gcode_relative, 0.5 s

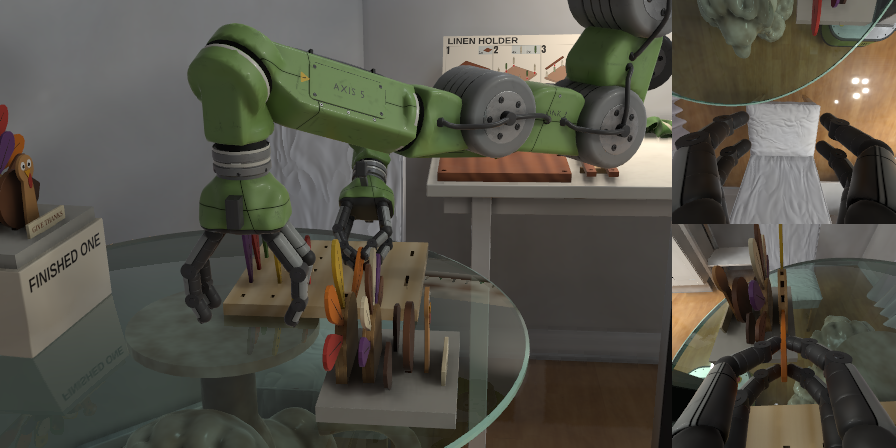R 446 19 129, 1 79 -61, 100 -2 0, 0, tips 18 -8 146, 18 8 146, -18 8 146, -18 -8 146. L 502 502 259, 0 0 -100, -100 0 0, 79, tips 18 48 147, 18 -47 147, -18 -47 147, -18 47 147. Base. Camera 267 1365 651, 15 -93 -32, -99 -15 -3

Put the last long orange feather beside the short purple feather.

T1 G91 G1 X-0.1 Y6.6 Z-2.3 A0.0 B0.0 C0.0 S0.0
T1 M100 (thumb) 0.0 -6.1 3.2
T1 M100 (index) 0.0 8.3 4.7
T1 M100 (middle) 0.0 8.1 4.5
T1 M100 (ring) 0.0 -8.6 4.2
T2 G91 G1 X0.0 Y0.0 Z0.0 A0.0 B0.0 C0.0 S79.8
